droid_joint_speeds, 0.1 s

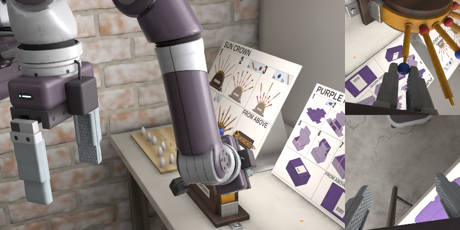R joints -17 20 19 126 0 16 17, 334 -105 1074, 0 0 -100, 0 100 0, 94. L joints -15 74 29 66 107 -65 -78, 445 286 909, 5 89 -46, -39 44 81, 17. Torso joints 873. Base. Camera 653 -516 1317, -37 86 -34, 92 38 -5

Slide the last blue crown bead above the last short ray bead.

[0.00, 0.00, 0.00, 0.00, 0.00, 0.00, 0.00, 0.00, 0.03, 0.02, 0.04, 0.01, -0.06, 0.02, 0.06, 0.86, 0.000, 0.000, 0.000, 0.00]
